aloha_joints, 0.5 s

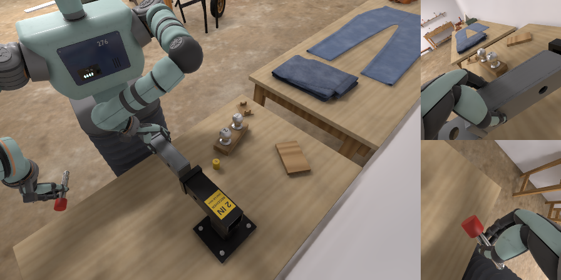R joints 69 75 -63 115 -120 121 -64, 378 -254 231, -8 55 -83, -31 -81 -50, 10, tips 13 27 104, 18 49 105, 4 49 104. L joints 98 15 -100 108 -138 129 -10, 336 45 153, 35 4 -94, 14 -99 1, 43, tips 11 -14 104, 17 -70 108, 3 -70 106. Torso joints 350. Base. Camera 844 -60 765, -55 33 -77, 56 83 -4
[1.703, 0.264, -1.754, 1.881, -2.404, 2.257, -0.171, 0.54, 0.011, -0.014, 0.104, 0.017, -0.070, 0.108, 0.003, -0.070, 0.106, 1.200, 1.306, -1.104, 2.001, -2.096, 2.113, -1.120, 0.13, 0.013, 0.027, 0.104, 0.018, 0.049, 0.105, 0.004, 0.049, 0.104, 0.350, 0.000, 0.000, 0.000]

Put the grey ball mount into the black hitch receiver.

[1.675, 0.254, -1.767, 1.859, -2.428, 2.245, -0.172, 0.35, 0.019, -0.061, 0.081, 0.017, -0.044, 0.104, 0.004, -0.047, 0.099, 1.195, 1.307, -1.103, 2.003, -2.097, 2.108, -1.118, 0.00, 0.014, 0.042, 0.099, 0.017, 0.038, 0.101, 0.004, 0.044, 0.102, 0.352, 0.000, 0.000, 0.000]
